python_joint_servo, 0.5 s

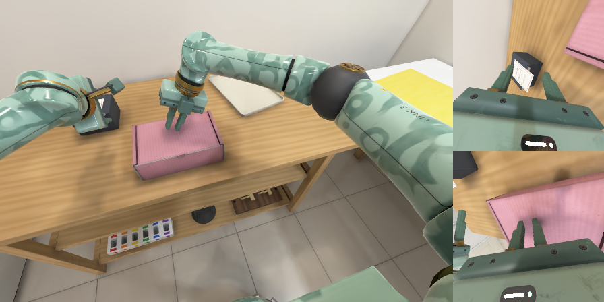R joints 95 15 -82 66 122 -84 72, 618 5 91, 1 47 -88, 0 -88 -47, 17. L joints 83 37 -69 102 58 -91 2, 680 173 147, 77 1 -63, -63 -3 -77, 60. Torso joints 218. Base. Camera 193 -23 465, 60 -19 -78, -30 -96 0
right.servo_j([1.653, 0.266, -1.424, 1.159, 2.125, -1.458, 1.255])
right.gripper.move(0.017)
left.servo_j([1.451, 0.642, -1.209, 1.787, 1.012, -1.592, 0.027])
left.gripper.move(0.060)
torso.move(0.218)
base.move(0.000, 0.000, 0.000)

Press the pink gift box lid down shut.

right.servo_j([1.649, 0.265, -1.427, 1.157, 2.127, -1.460, 1.254])
right.gripper.move(0.018)
left.servo_j([1.313, 0.838, -1.207, 1.775, 0.672, -1.181, -0.135])
